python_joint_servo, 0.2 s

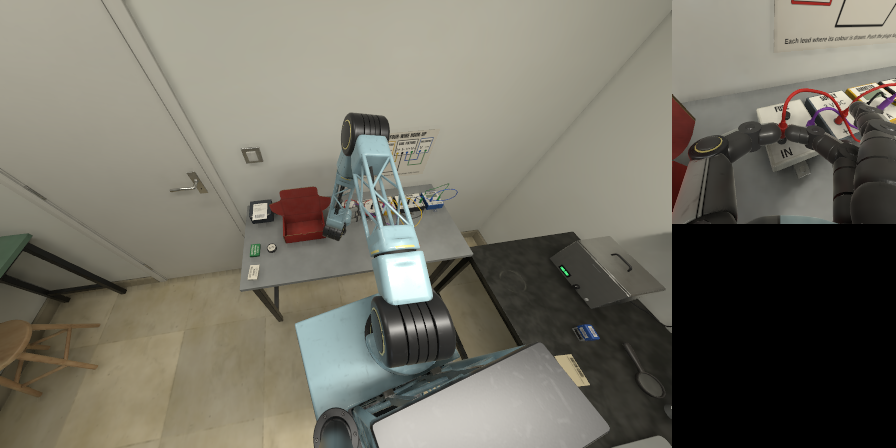R joints 12 69 12 116 30 -72 79, 758 -139 78, 74 -49 -46, -54 -84 4, 4, tips 0 -16 159, 30 94 176, 0 11 161, -30 94 176. Torso joints 682. Camera 10 179 1025, 56 -20 -80, -34 -94 0
arm.servo_j([0.213, 1.209, 0.212, 2.017, 0.516, -1.252, 1.379])
arm.gripper.move(0.004)
arm.move_thumb(0.000, -0.016, 0.159)
arm.move_index(0.030, 0.094, 0.176)
arm.move_middle(0.000, 0.011, 0.161)
arm.move_ring(-0.030, 0.094, 0.176)
torso.move(0.682)

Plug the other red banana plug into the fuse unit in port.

arm.servo_j([0.214, 1.217, 0.211, 2.007, 0.515, -1.242, 1.375])
arm.gripper.move(0.000)
arm.move_thumb(0.000, -0.007, 0.153)
arm.move_middle(0.000, -0.003, 0.153)
arm.move_ring(-0.030, 0.093, 0.177)
